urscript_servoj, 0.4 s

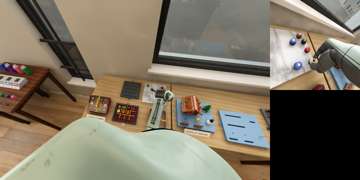R joints -25 8 92 -22 -70 38, 604 178 60, 1 0 -100, 98 -19 1, 9, tips 19 36 148, 21 75 150, 8 52 86, -13 49 76. Torso joints 747. Base. Head 44 56. Camera 82 49 915, 40 39 -83, 69 -72 0
servoj([-0.4294, 0.1427, 1.6090, -0.3861, -1.2217, 0.6582])
rq_move(235)
set_thumb([0.019, 0.036, 0.148])
set_index([0.021, 0.075, 0.150])
set_middle([0.008, 0.052, 0.086])
set_ring([-0.013, 0.049, 0.076])
set_torso([0.747])
set_base([0.000, 0.000, 0.0000])
set_head([0.7671, 0.9789])

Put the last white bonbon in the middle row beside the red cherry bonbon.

servoj([-0.5601, 0.0518, 1.8153, -0.4355, -1.3803, 0.7300])
rq_move(255)
set_thumb([0.020, 0.040, 0.147])
set_index([0.022, 0.071, 0.149])
set_middle([0.008, 0.053, 0.081])
set_ring([-0.013, 0.049, 0.073])
set_base([0.000, 0.000, 0.0002])
set_head([0.7643, 0.9790])
